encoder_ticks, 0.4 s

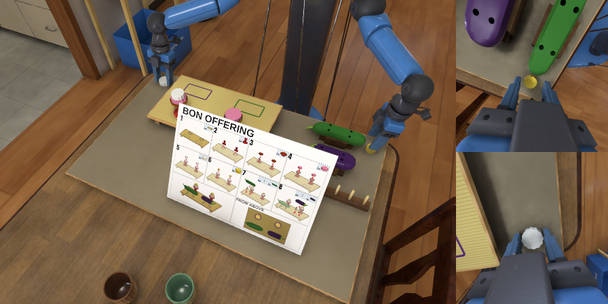R joints 49 -7 88 8 -75 -50, 319 -444 749, 17 0 -98, 0 -100 0, 46. L joints 38 -9 96 9 -91 -113, 322 358 782, 5 -17 -98, -96 -26 0, 46. Torso joints 755. Base. Camera 1095 247 1595, -53 -29 -80, -44 90 -3
2601,1974,3045,2135,1200,1476,46,2479,1942,3144,2153,1015,765,46,755,0,0,2048

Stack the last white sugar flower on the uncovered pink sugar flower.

2601,1974,3044,2135,1201,1476,36,2479,1942,3144,2153,1015,766,46,755,0,0,2048
